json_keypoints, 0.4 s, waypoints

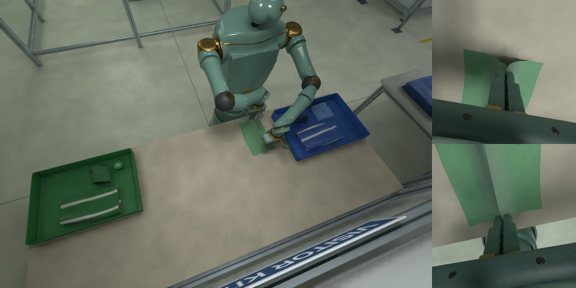R 302 -23 71, 0 -4 -100, 0 -100 4, 2. L 517 -19 71, -1 -5 -100, -1 -100 5, 2. Base. Camera 888 -524 1094, -42 19 -89, 34 94 4
{"right": {"points": [301.9, -17.8, 190.4, 302.1, -12.1, 70.1, 302.1, -34.1, 71.1]}, "left": {"points": [517.2, -13.4, 191.0, 516.5, -30.0, 71.7, 516.7, -8.2, 70.6]}, "base": [0.0, 0.0, 0.000]}

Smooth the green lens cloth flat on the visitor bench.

{"right": {"points": [310.1, -13.7, 237.9, 309.9, -26.7, 118.0, 309.9, -49.2, 122.7]}, "left": {"points": [526.0, -9.0, 238.8, 525.4, -43.8, 123.5, 525.5, -24.2, 119.4]}, "base": [0.0, -0.1, 0.000]}
